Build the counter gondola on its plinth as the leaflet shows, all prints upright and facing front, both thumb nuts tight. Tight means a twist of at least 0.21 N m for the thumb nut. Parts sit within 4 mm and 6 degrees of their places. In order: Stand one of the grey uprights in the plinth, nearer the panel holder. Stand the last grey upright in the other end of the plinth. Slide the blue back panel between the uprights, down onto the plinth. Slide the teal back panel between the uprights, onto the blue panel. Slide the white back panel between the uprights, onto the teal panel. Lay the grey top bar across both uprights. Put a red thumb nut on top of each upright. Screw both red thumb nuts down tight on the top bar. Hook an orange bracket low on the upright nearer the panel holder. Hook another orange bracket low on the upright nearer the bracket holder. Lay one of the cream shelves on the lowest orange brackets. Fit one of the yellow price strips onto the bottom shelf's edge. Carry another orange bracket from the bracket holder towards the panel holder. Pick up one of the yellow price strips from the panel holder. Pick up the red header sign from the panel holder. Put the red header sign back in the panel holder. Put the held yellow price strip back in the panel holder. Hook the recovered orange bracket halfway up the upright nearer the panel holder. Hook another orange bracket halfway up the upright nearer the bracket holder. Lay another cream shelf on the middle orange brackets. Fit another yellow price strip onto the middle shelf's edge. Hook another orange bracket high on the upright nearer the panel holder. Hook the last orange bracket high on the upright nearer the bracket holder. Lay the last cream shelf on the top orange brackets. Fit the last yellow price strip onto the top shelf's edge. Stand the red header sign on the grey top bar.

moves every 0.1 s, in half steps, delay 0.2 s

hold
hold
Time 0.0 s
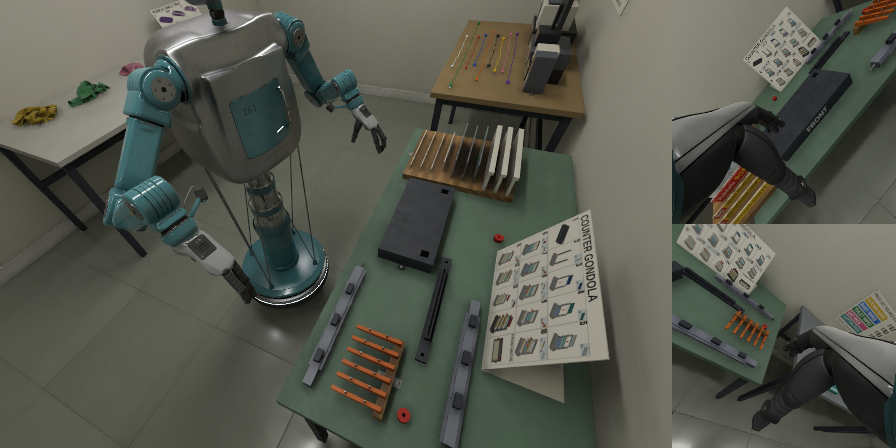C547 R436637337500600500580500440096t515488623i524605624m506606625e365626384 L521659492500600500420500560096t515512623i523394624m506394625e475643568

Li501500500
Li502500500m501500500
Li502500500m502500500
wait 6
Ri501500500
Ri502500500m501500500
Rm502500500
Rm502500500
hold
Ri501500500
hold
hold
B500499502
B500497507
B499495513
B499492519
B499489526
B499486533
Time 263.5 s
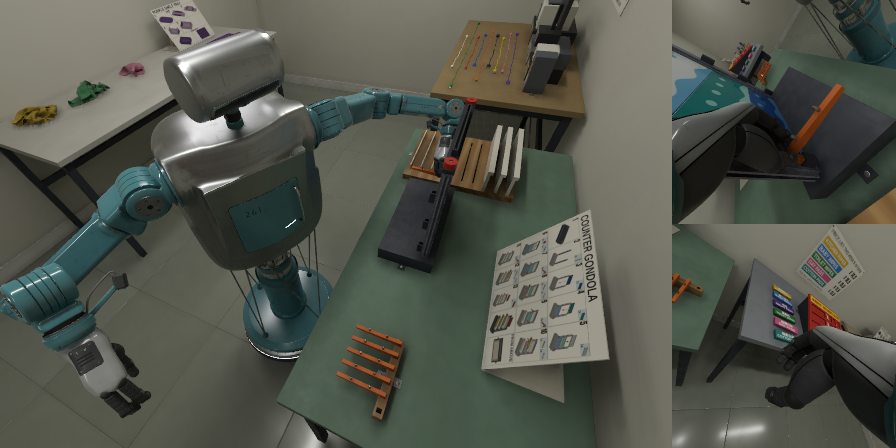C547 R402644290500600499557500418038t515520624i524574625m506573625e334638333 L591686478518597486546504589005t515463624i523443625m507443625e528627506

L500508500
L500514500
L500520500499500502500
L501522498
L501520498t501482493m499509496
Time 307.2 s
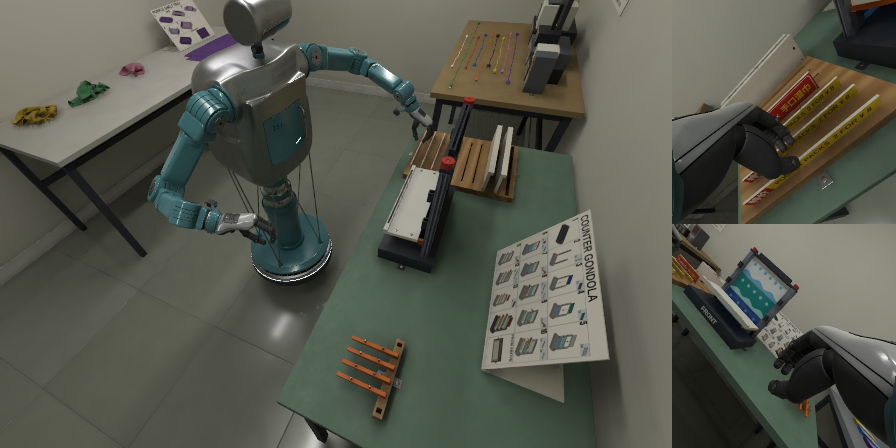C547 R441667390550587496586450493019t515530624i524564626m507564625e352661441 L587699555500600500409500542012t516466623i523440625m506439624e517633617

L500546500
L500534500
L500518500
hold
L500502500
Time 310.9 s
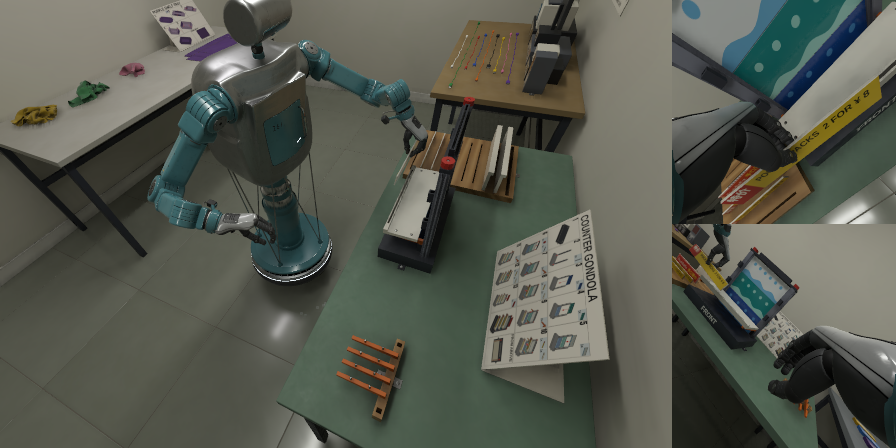C547 R441667390550587496586450492019t515530624i524564626m507564625e352661441 L559667483488598513411484543001t515461624i524446626m506445625e533644554

L467484402504498506500e484458406
L468488409504498506500e486444418
L475494424504498506500e487444433
L483504442504498506500e484458447
L493518463505496510500
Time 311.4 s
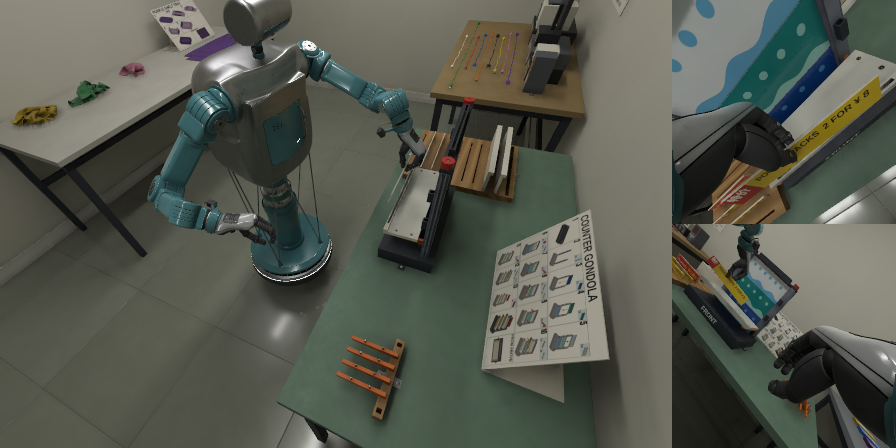C547 R441667390550587496586450492019t515530624i524564626m507564625e352661441 L551663460483597516412477541001t515461624i524446626m506445625e529632530

L502534479506498513500
L505538491506498513500
L506530496503498510500
L503518497500500504500
hold
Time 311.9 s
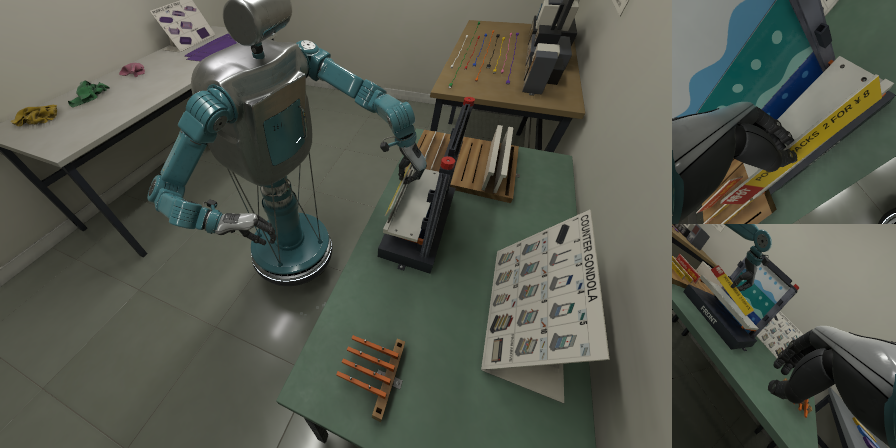C547 R441667390550587496586450492019t515530624i524564626m507564625e352661441 L550671452472594521414465537001t515461624i524446626m506445625e525629522

L500502500
hold
hold
hold
L500500500500498500500
L502500501
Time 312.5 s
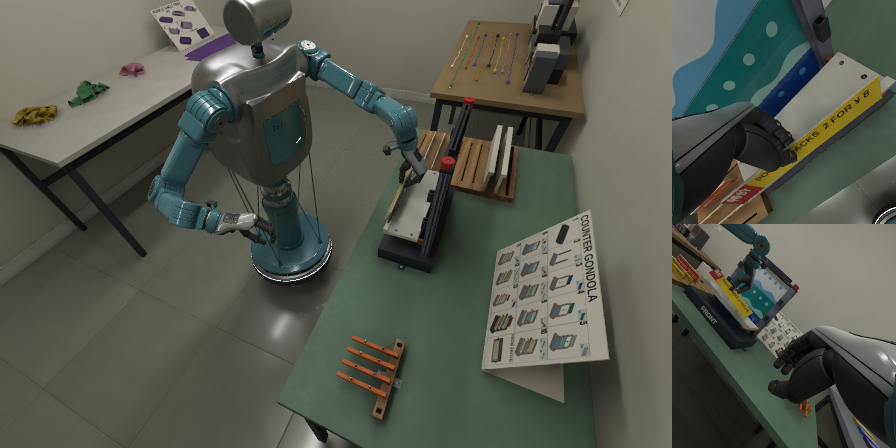C547 R441667390550587496586450492019t515530624i524564626m507564625e352661441 L550672452471593521414465537001t515461624i524446626m506445625e525629522

L502500501502496501500
hold
L501504498
L503510499
L505514498
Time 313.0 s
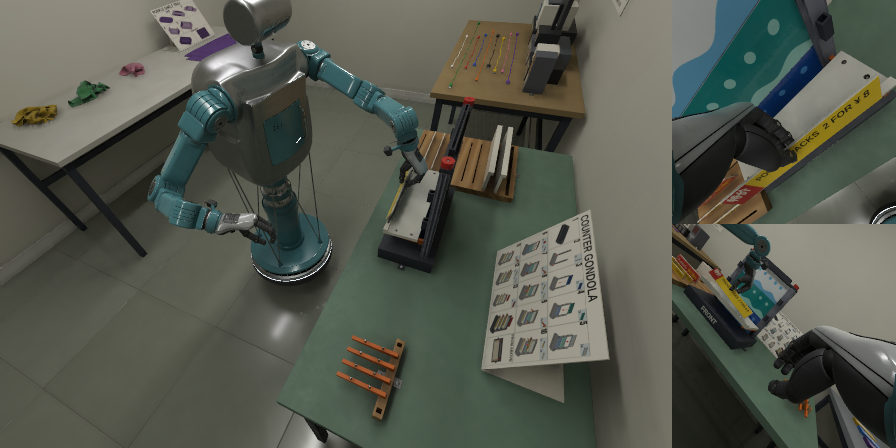C547 R441667390550587496586450492019t515530624i524564626m507564625e352661441 L550672452471593521413465535001t515461624i524446626m506445625e524629521

L508512497
L508508497
L508504497
L508504497
L505504498499500497500
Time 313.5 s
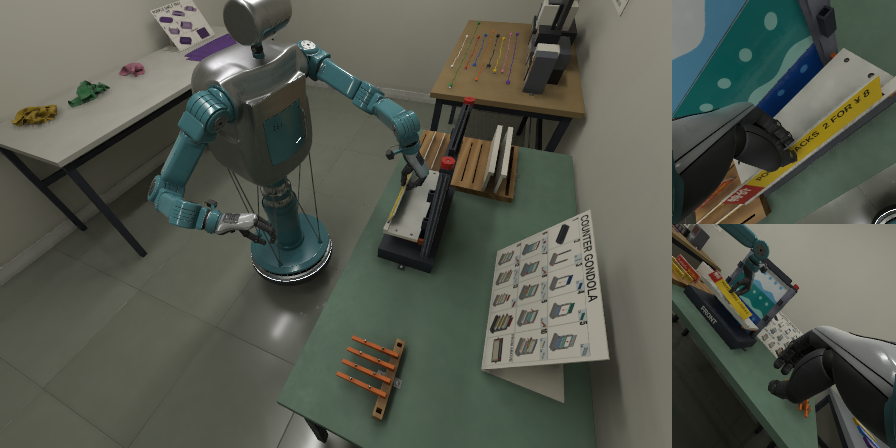C547 R441667390550587496586450492019t515530624i524564626m507564625e352661441 L552675452471593522413464535001t515461624i524446626m506445625e523629520

L498502499494500487500
L492500503491502479500
L489500506488502476500
L487500506488502476500
L485502505490502477500
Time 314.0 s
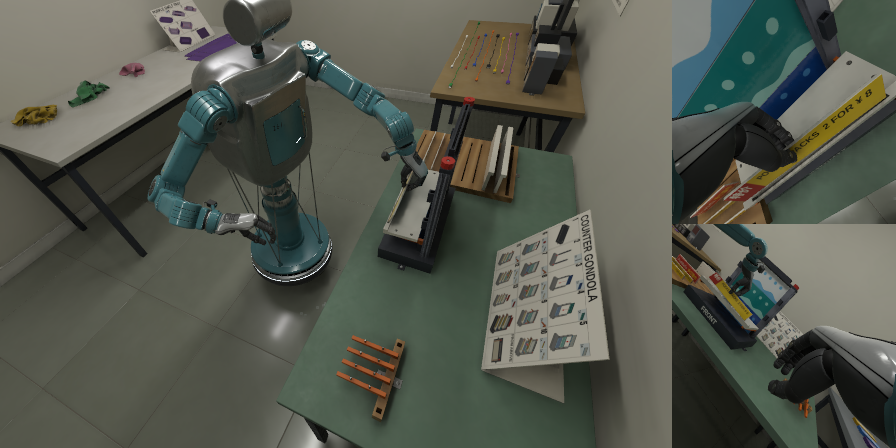C547 R441667390550587496586450493019t515530624i524564626m507564625e352661441 L552675452485598515409481538001t515461624i524446626m506445625e525634525

L487502506489502479500
L487502506491502479500
L488502504490502481500
L490508498494502489500
L493512495494500498500
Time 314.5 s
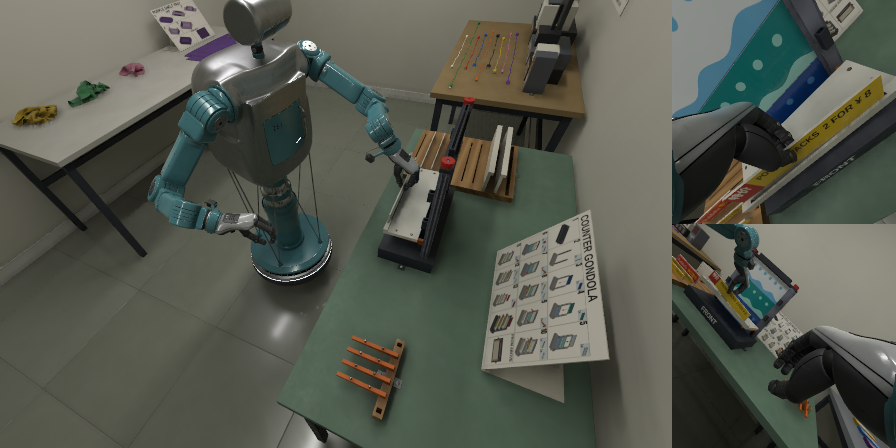C547 R441667390550587496586450493019t515530624i524564626m507564625e352661441 L549676453504600506408501540001t515461624i524446626m506445625e527640532

L496512499495500502500e503504508
L501510503494500504500
L503510503492500503500
L500510504492500503500t501491497i498506498
L501506503
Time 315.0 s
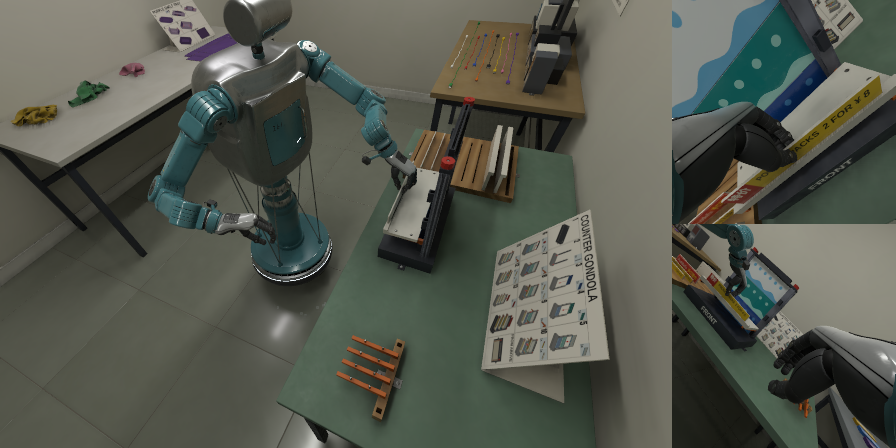C547 R441667390550587496586450492019t515530624i524564626m507564625e352661441 L549679452503600501408503540001t515461624i524446626m506445625e527643535

hold
hold
hold
L499502502498500499500
L497506501497500497500
hold
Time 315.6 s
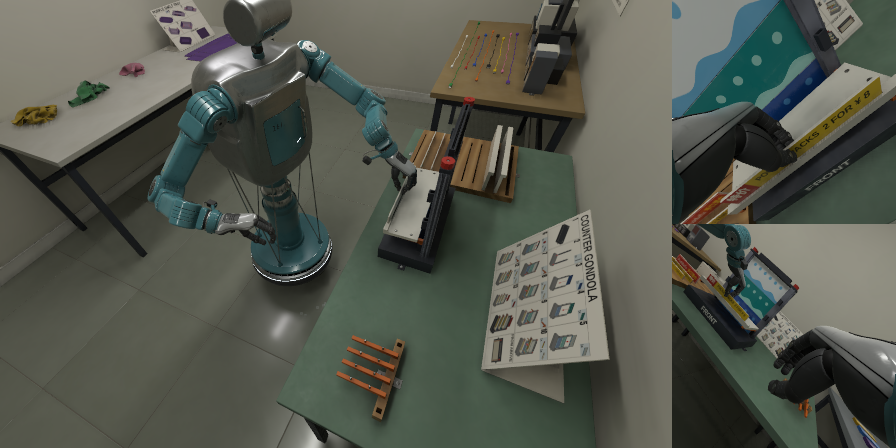C547 R441667390550587496586450493019t515530624i524564626m507564625e352661441 L549680452502600499408503540001t515461624i523446626m506445625e527644536

L500504500499500497500
hold
L500502500
hold
hold
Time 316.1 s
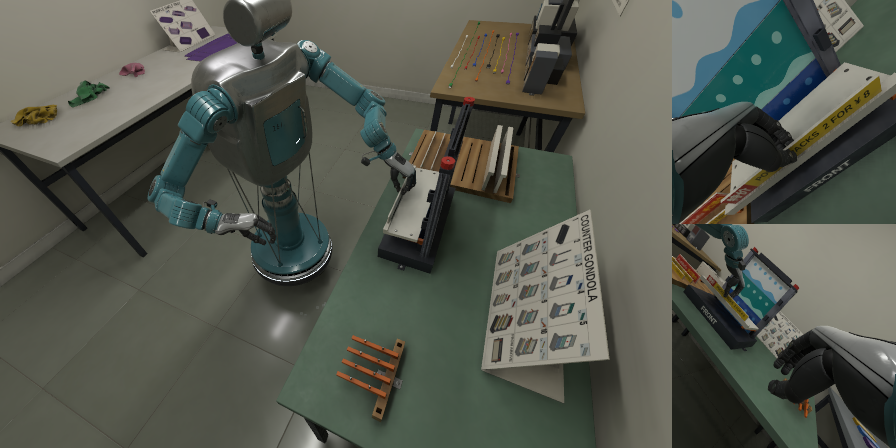C547 R441667390550587496586450493019t515530624i524564626m507564625e352661441 L548681453505600497409505540001t515461624i523446626m506445625e527644537

hold
Rt500499500i500499500 Lt500493498i499504498m500503499
Rt500503499i500497499m499498499 Lt500498499i500502499m500501499
Rt500501500i500499500m499499500 Lt500501500i500499500m500499500
Rt500503500i500499500m500498500 Lt500501500i500499500
Rt500506499i499497499m500497499 Lt500502500i500498500m500498500
Rt500499501i500501500m500501500 Lt500502500i500497500m500497500
Lt500506500i500493500m500494500
Rm500502501 Lt500506500i500493500m500494500
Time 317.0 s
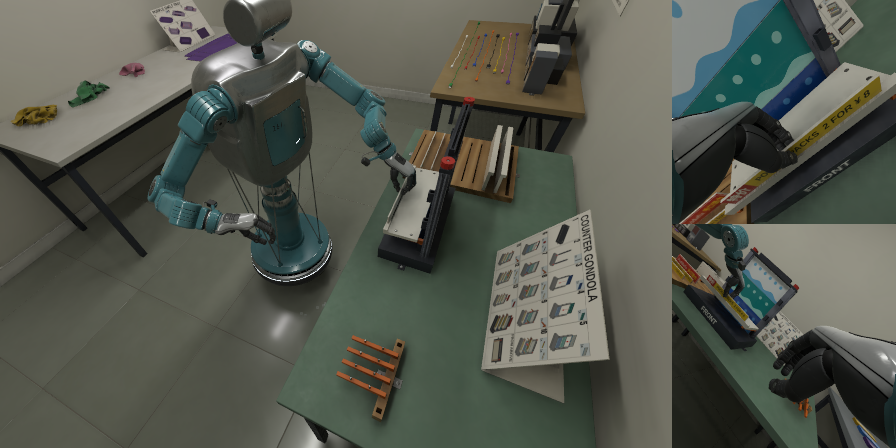C547 R441667390550587496586450492011t515534623i523560625m506561625e352661441 L548681453504600497409505540005t515463625i524444626m506443625e527645537

hold
Li500498500
hold
hold
L500498500
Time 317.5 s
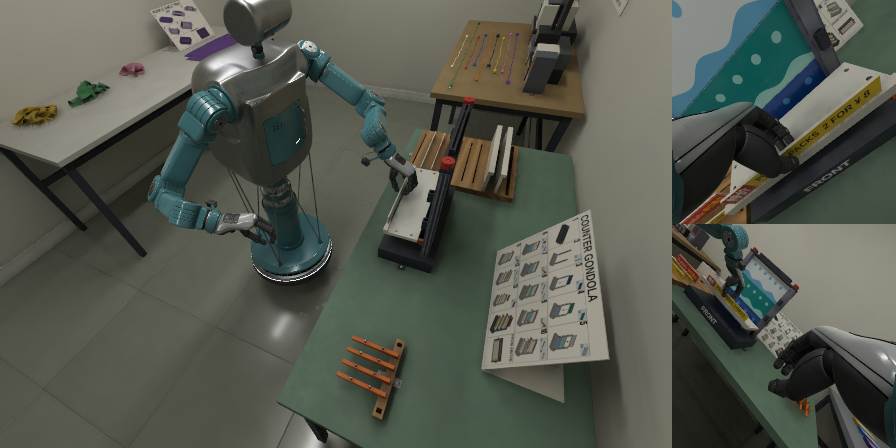C547 R441667390550587496586450492017t515531625i524563625m506563625e352661441 L548681453504600497409505540018t515469624i524437626m506437625e527645537

R498502495497498501500 L500486500
R495504490495494502500 L500472500
R491508479487488506500 L501452503
R487514472482482508500 L501438509
R484516464479478509500 L505430527500504500500
R481518461477478510500 L507430548502508501500e531472537
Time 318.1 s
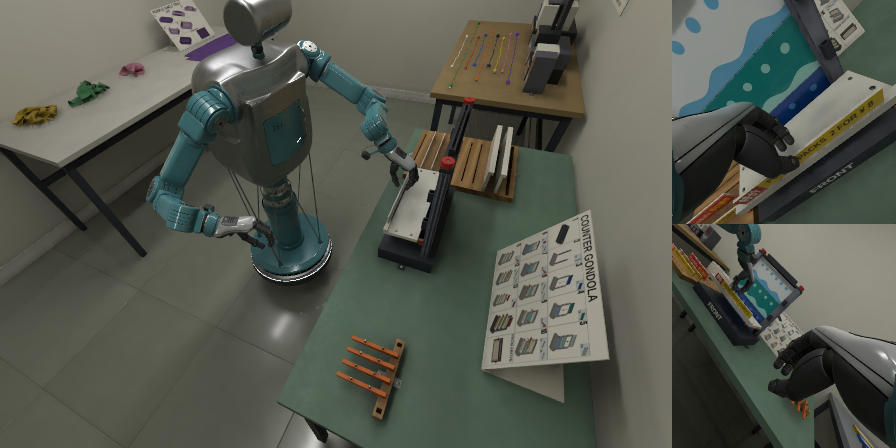C547 R439669385547588492588454507017t515531625i524563625m506563625e352660437 L549670454505600497409505541018t515469624i524437626m506437625e529641537

R481518461474478512500 L512432571503508503500e535472558
R481518461474476512500 L514438587503510503500
R481518461476476512500 L516450598503510503500
R481520459476476512500 L516460604503510503500
R481520459474476512500 L516468609503510503500
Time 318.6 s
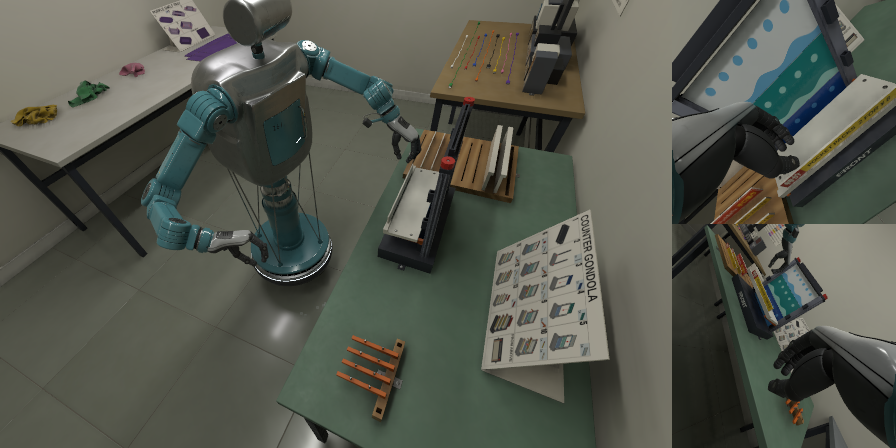C547 R434674375542589482588465533017t515531625i524563625m506563625e354655428 L551655473503600498412504548018t515469624i524437626m506437625e537635553

R479520460474476512500 L516474609503508503500
R479518460474476512500 L516476604503508503500
R481520461476476512500 L514476597503508503500
R483518461476478512500 L512478582503506503500e494474583
R483516466479480511500 L510480564501506503500
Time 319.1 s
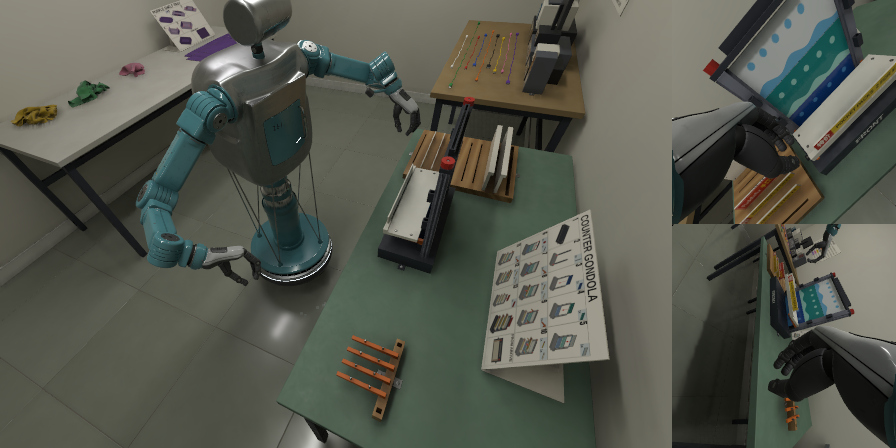C547 R429679362539587470579486560017t515531625i524563625m506563625e357650420 L555646503501600499417501555018t515469624i524437626m506437625e538632580

R485514471482484508500 L508486541
R488512476485488505500 L503494525502502501500
R491508484490492505500 L502498511
R495504492494494504500
R499502497
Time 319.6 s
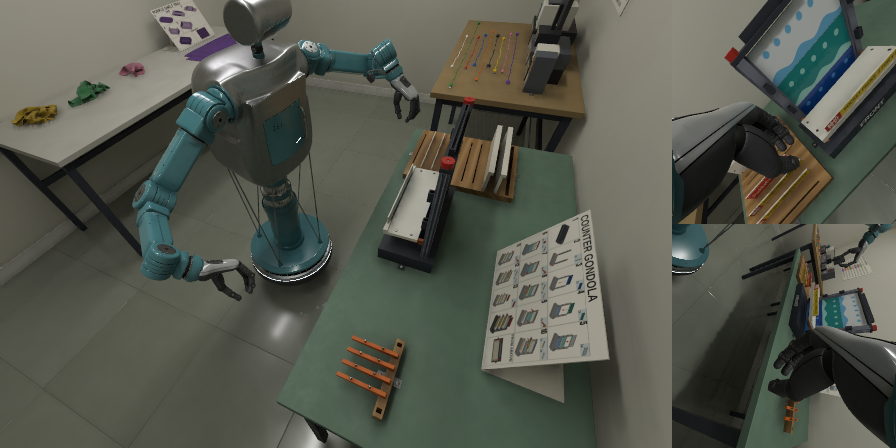C547 R426682356538585463571499570017t515531625i524563625m506563625e359647415 L556644511500600500418500557018t515469624i524437626m506437625e536628591

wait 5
R502500501
hold
hold
hold
B503499503
B512495511
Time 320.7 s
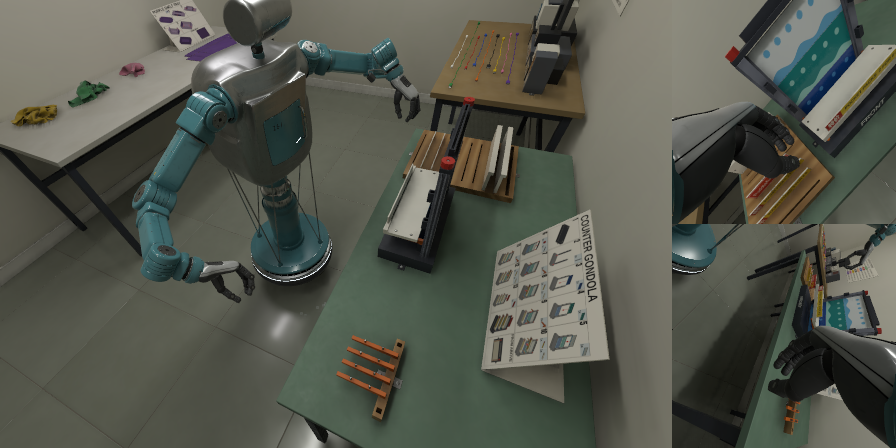C547 R426682355538585462570500571017t515531625i524563625m506563625e359646415 L556644511500600500418500557018t515469624i524437626m506437625e536628591

B524489522
B535483534
B544480543
B551478548
B555477551
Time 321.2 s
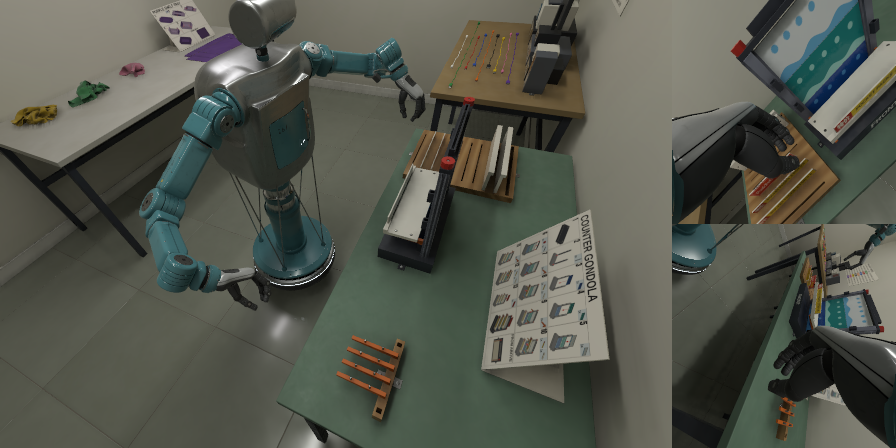C547 R447682345541584465564500577017t515531625i524563625m506563625e380646396 L564644511500600500414500550018t515469624i524437626m506437625e537628588

B555476552
B552477550
B546480545
B537484537
B527488527
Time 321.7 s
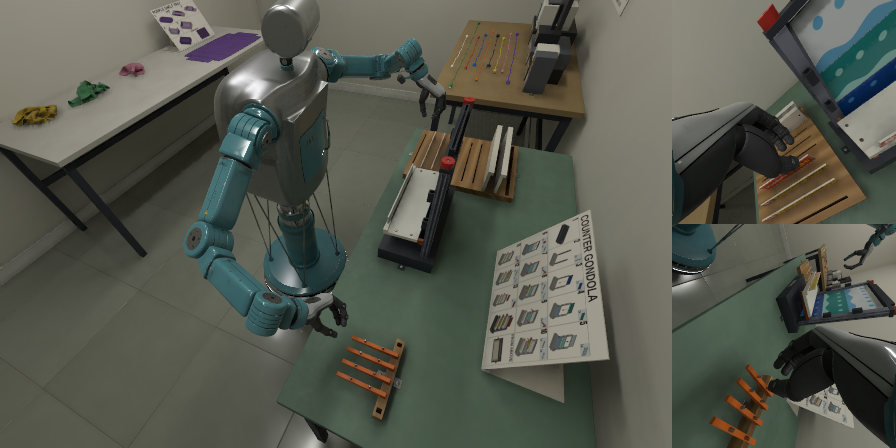C547 R500683328546585474548500588017t515531625i524563625m506563625e424646365 L583644513500600500405500532018t515469624i524437626m506437625e542628584

B515493515
hold
hold
hold
hold
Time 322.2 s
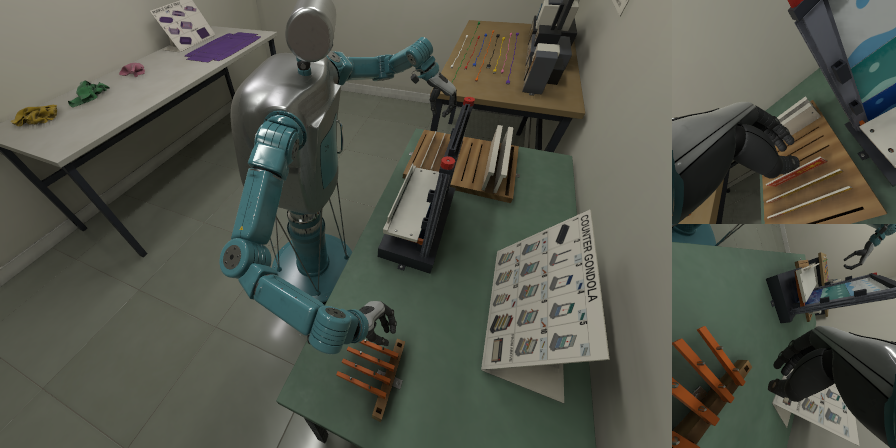C547 R520683325548585477542500591017t515531625i524563625m506563625e437646358 L589644515500600500403500526018t515469624i524437626m506437625e543628583

hold
hold
hold
hold
R500510500
R497520501
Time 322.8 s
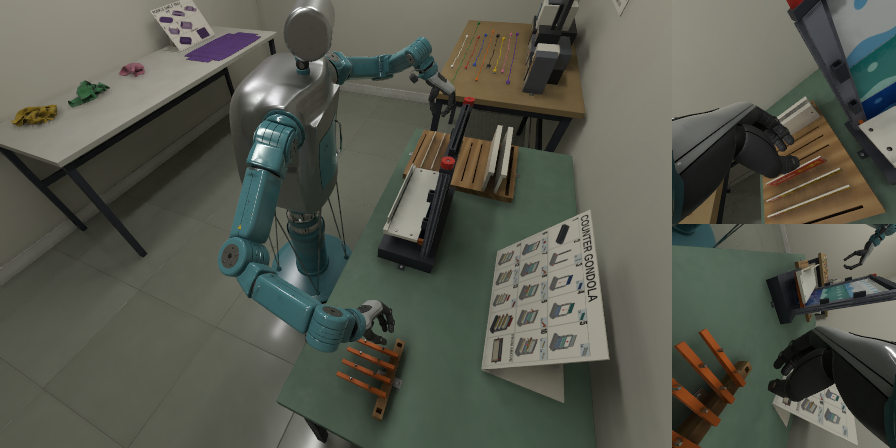C547 R519682325548585477542500591017t515531625i524563625m506563625e437646358 L589644515500600500403500526018t515469624i524437626m506437625e543628583

R495538502
R493552502
R497552501
R503544499
R504530500
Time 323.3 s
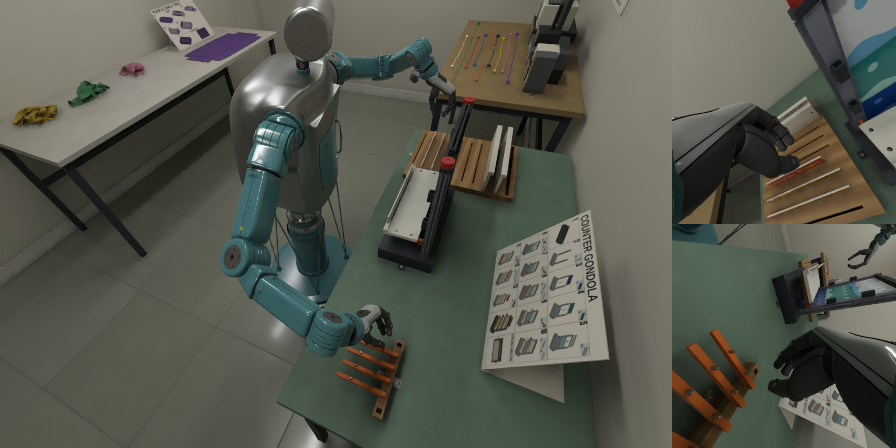C547 R518693325548585477542500591017t515531625i524563625m506563625e437650360 L589644515500600500403500526018t515469624i524437626m506437625e543628583

R503518497
hold
hold
R502500501
hold
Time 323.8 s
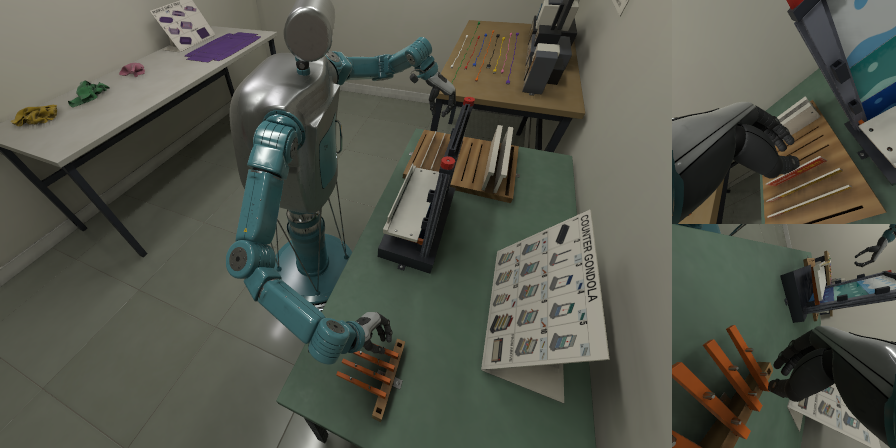C547 R519697325548585477542500591017t515531625i524563625m506563625e439652361 L589644515500600500403500526018t515469624i524437626m506437625e543628583

R500500500
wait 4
R506510496
R513522494
R519534490
R521540489
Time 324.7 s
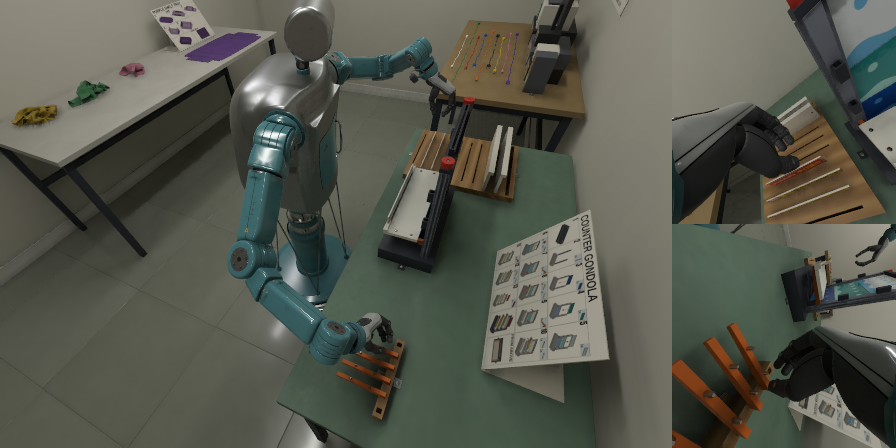C547 R520699324548585477542500591017t515531625i524563625m506563625e441652361 L589644515500600500403500526018t515469624i524437626m506437625e543628583

R518532492
R513520494
R506510496
hold
hold
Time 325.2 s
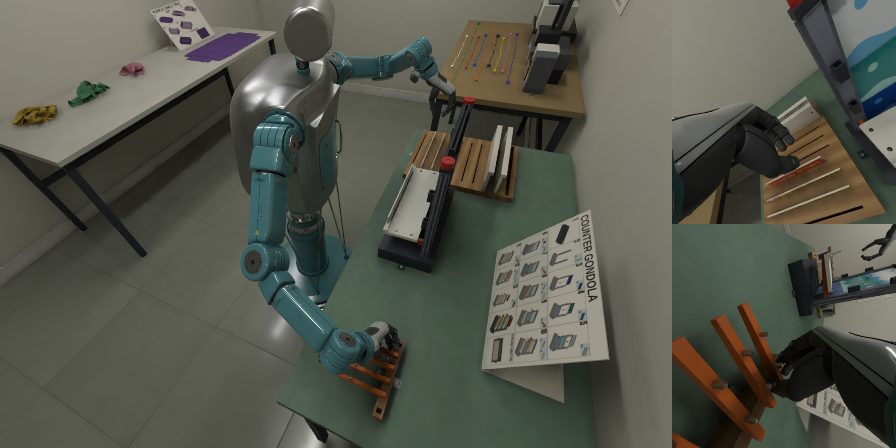C547 R524706322548585478542500591017t515531625i524563625m506563625e448654361 L589644515500600500403500526018t515469624i524437626m506437625e543628583

hold
hold
hold
R497500501
hold
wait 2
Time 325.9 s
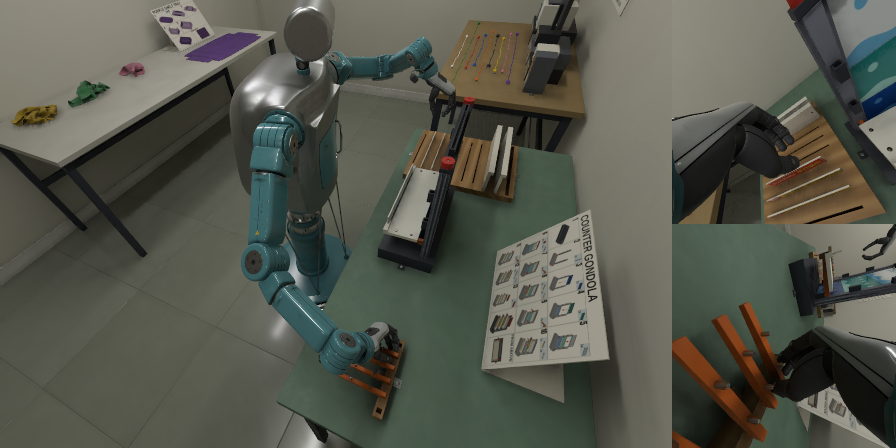C547 R524707322548585477542500591017t515531625i524563625m506563625e448654361 L589644515500600500403500526018t515469624i524437626m506437625e543628583

R500500500502500501500t500507500i500495500m500495500
hold
Rt500507500i500495500m500494500
Rt500506500i500495500m500494500
Rt500505498i499498499m500498499
Rt501512496i499495498m500496497
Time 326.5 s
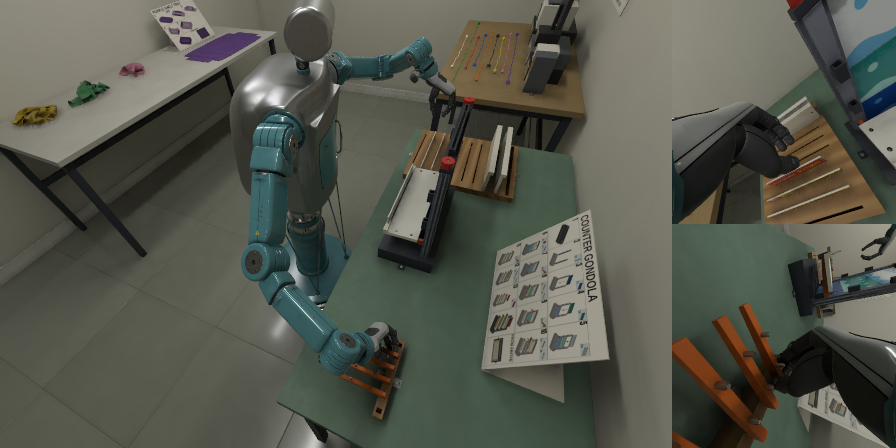C547 R524706322548585478542500591007t515536625i524558626m506558626e448654361 L589644515500600500403500526018t515469624i524437626m506437625e543628583

Rt502518492i498493496m499493495
Rt502519493i498491497m499491496
L503496503500502500500
Ri498490497 L506488511501504498500
R500492500t502518493m500491496 L513474522504510495500
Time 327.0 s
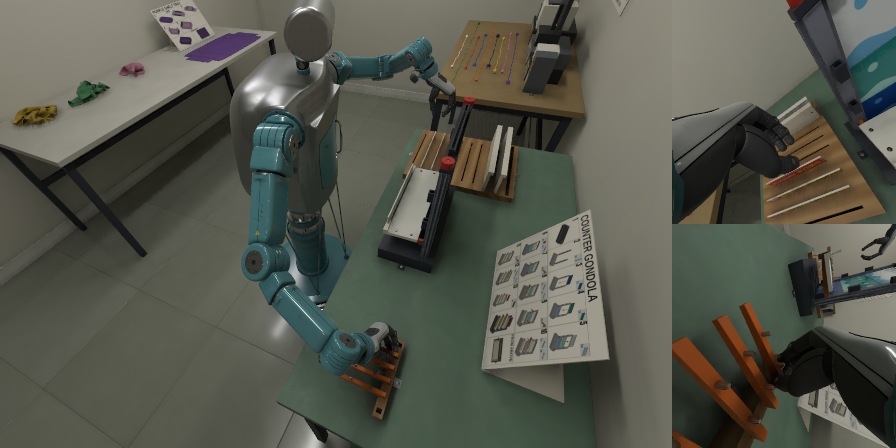C547 R524707322548585478542500591005t515538624i524558625m506558625e448654361 L589644515500600500403500526018t515469624i524437626m506437625e543628584

R500480500 L523458535505518491500
R498464499 L529442547506524489500
R498450499 L531428554506530489500
R499444504 L528420556505532493500
R499446513501500498500 L522414555501532496500
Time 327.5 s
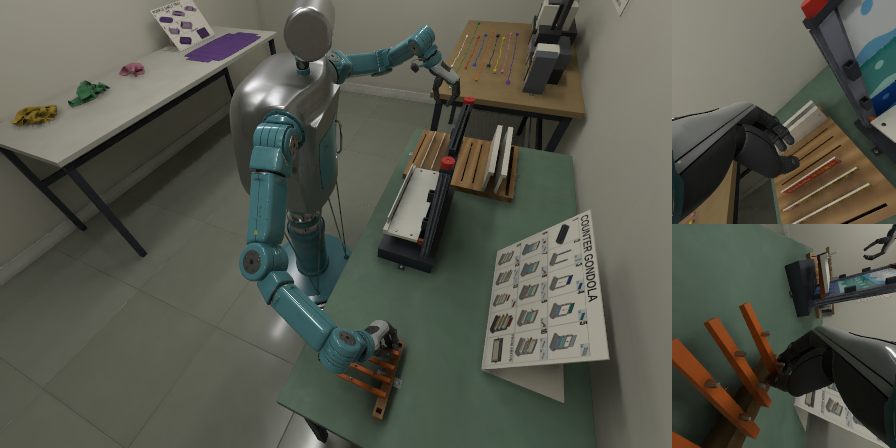C547 R524700322548585478542500591005t515538624i523558625m507558625e446652360 L595631526508600504410505543018t515469624i524437626m506437625e540622589

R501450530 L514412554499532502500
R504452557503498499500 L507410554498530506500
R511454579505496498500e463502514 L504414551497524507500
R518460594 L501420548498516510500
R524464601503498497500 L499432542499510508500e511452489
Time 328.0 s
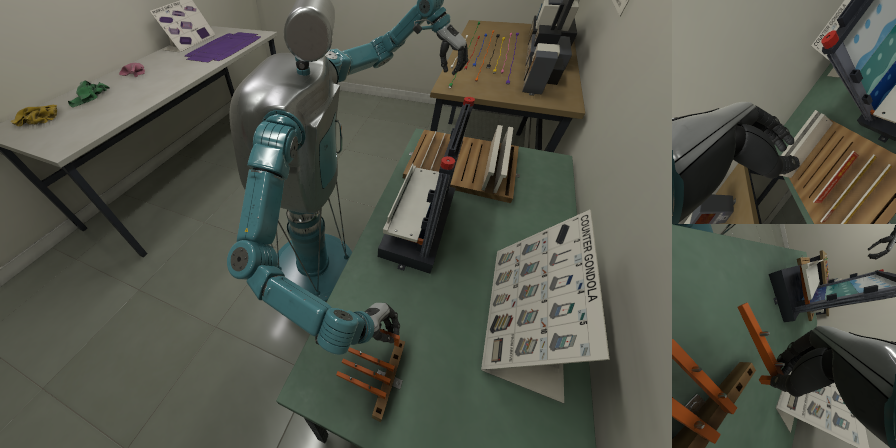C547 R524687331549585479541499591005t515538624i523558625m507558625e438650361 L598610539507600501424505565018t515469624i524437626m506437625e542612589

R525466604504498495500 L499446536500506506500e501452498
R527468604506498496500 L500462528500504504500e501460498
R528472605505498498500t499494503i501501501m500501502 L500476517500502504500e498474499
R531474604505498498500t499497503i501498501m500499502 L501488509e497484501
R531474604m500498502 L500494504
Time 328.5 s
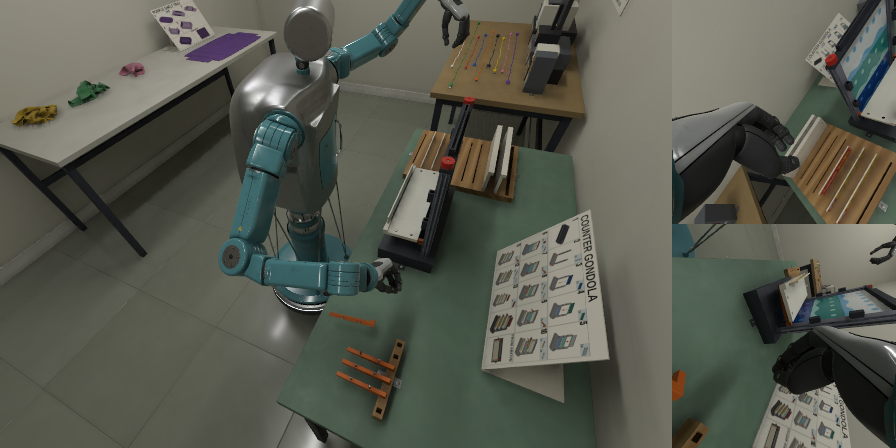C547 R530678359551584482540495591000t516546622i523554624m506553623e434653364 L598595548501600500429501571018t515469624i524437626m506437625e543601587

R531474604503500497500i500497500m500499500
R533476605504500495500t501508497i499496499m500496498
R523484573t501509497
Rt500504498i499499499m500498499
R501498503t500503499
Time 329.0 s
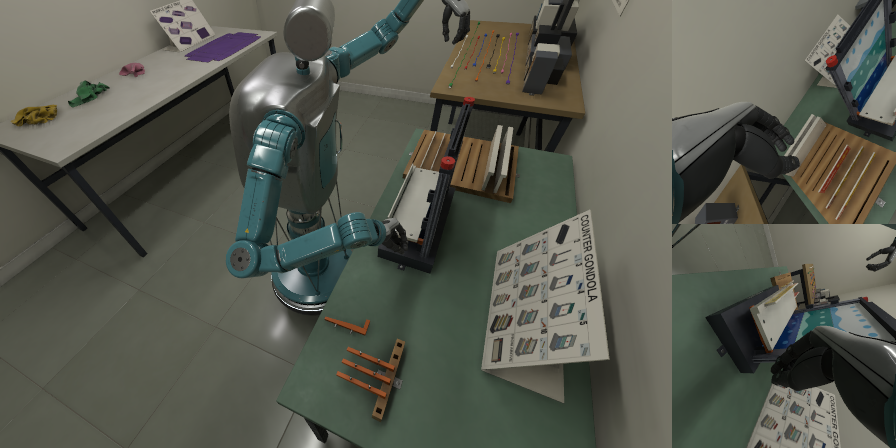C547 R538671386553583484540492591000t516544624i524552626m507552625e440655364 L598594549500600500429500571018t515469624i524437626m506437625e543601587

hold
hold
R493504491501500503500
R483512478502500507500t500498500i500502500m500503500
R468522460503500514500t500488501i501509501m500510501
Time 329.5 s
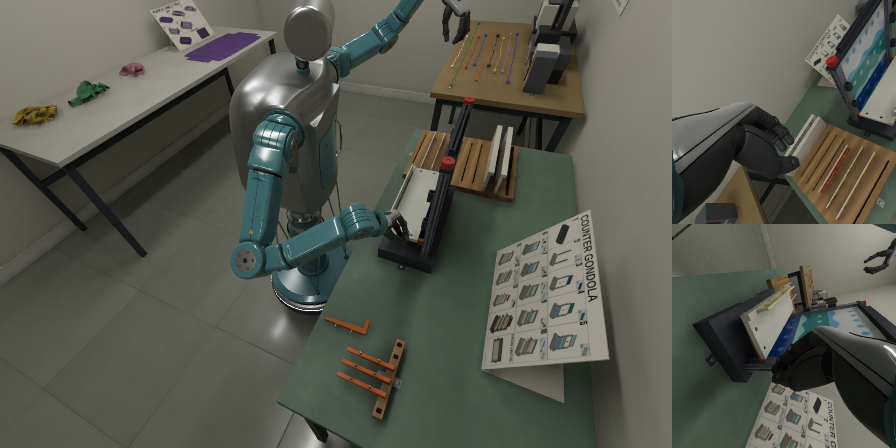C547 R538671388553583485540491591000t516544624i523553625m507552625e439655364 L598594549500600500429500570018t515469624i524437626m506437625e543601587

R455530444506500519500t500482500i501512500m500512500
R445536430507498522500t500483500i500512500m500514500
R439538423508498524500i500509500
R436540420507500526500
R438540421506500528500
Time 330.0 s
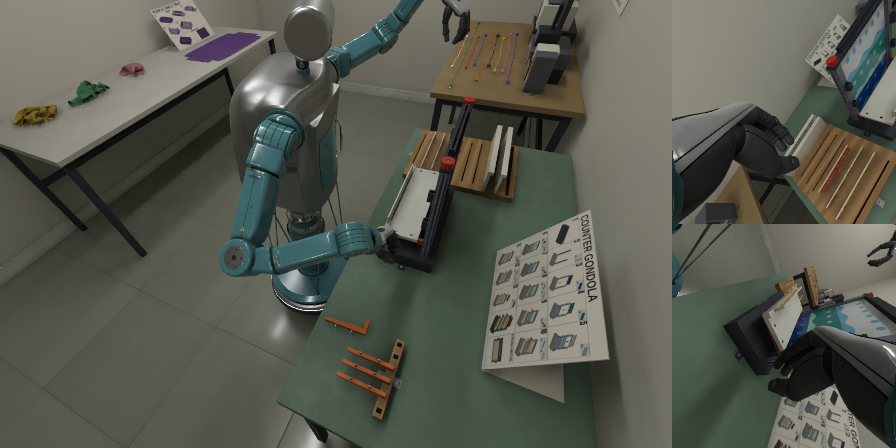C547 R527678374540591489540493591024t516527625i524566625m507566625e432650363 L598594549500600500429500570018t515469624i524437626m506437625e543601587

R440546421506500528500
R441552424506500528500
R448560433506498528500
R457562443505498526500
R468558456505500521500
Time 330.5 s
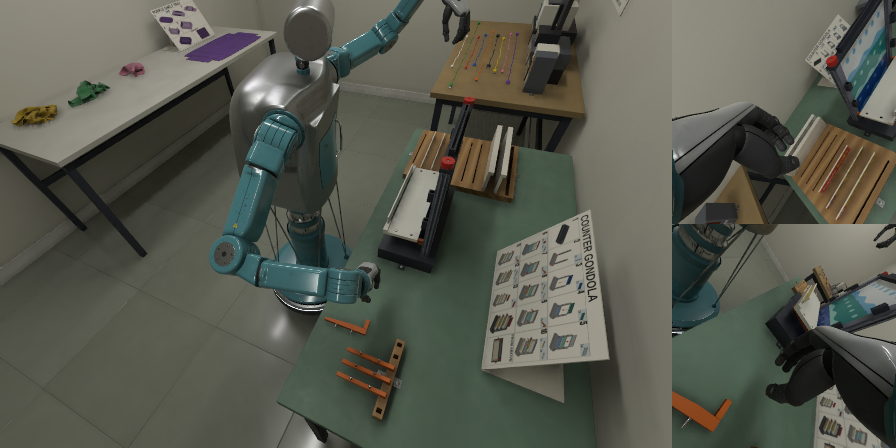C547 R509693352515599497540497591030t516524624i524569626m507569625e432645359 L598594549500600500429500570018t515469624i524437626m506437625e543601587

R476550467504500519500
R484536479501500513500
R492522488
R496510494499500504500
hold
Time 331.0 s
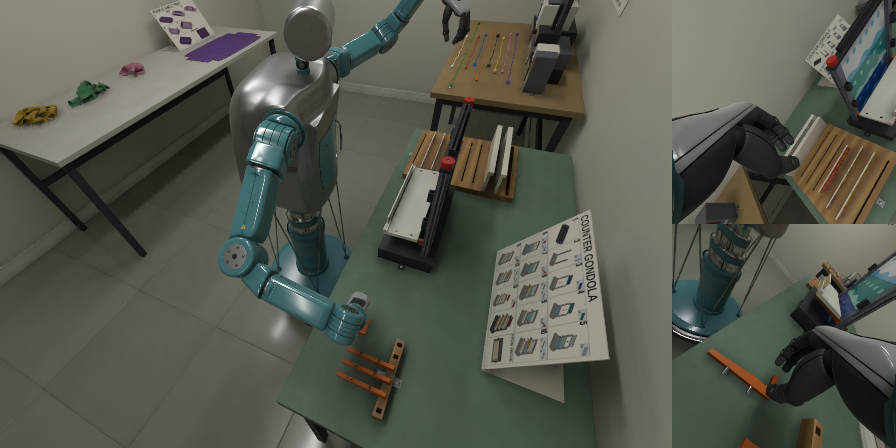C547 R503704344501600500540500591030t516524624i524569626m507569625e438645357 L598594549500600500429500570018t515469624i524437626m506437625e543601587

R500500500500500500500
hold
hold
hold
R500512500
R500526500503500499500
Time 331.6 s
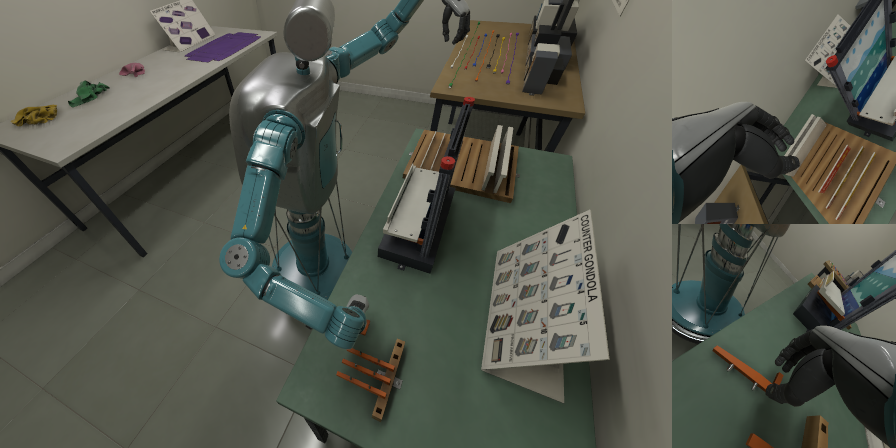C547 R503705344500600500540500592030t516524624i524569626m507569625e438645357 L598594549500600500429500570018t515469624i524437626m506437625e543601587

R500540500
R500546500
R500538500
R500524500
R500512500
